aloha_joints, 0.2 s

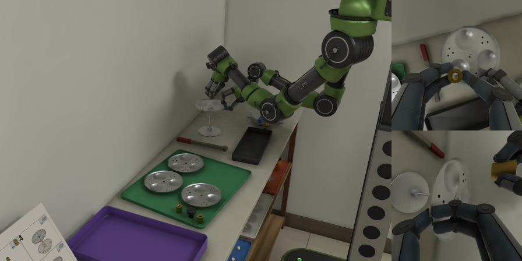R joints 4 5 107 11 -90 -27, 636 -180 155, 81 38 -44, 40 18 90, 0, tips 0 -27 146, 12 -22 115, -12 -23 113. L joints -26 34 83 37 -90 97, 645 -123 219, 35 -13 -93, -34 -94 0, 11, tips 0 14 145, 12 -14 147, -12 -14 146. Torso joints 706. Base. Camera 6 1626 964, 34 -83 -45, -92 -39 2
[-0.455, 0.592, 1.444, 0.654, -1.571, 1.692, 0.09, 0.000, 0.014, 0.145, 0.012, -0.014, 0.147, -0.012, -0.014, 0.146, 0.074, 0.081, 1.868, 0.200, -1.576, -0.471, 0.00, 0.000, -0.027, 0.146, 0.012, -0.022, 0.115, -0.012, -0.023, 0.113, 0.706, 0.000, 0.000, 0.000]

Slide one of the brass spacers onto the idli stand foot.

[-0.455, 0.591, 1.446, 0.654, -1.571, 1.692, 0.00, 0.000, 0.004, 0.141, 0.012, -0.004, 0.143, -0.012, -0.006, 0.143, 0.078, 0.078, 1.838, 0.208, -1.549, -0.496, 0.00, 0.000, -0.021, 0.146, 0.012, -0.024, 0.113, -0.012, -0.027, 0.110, 0.706, 0.000, 0.000, 0.000]
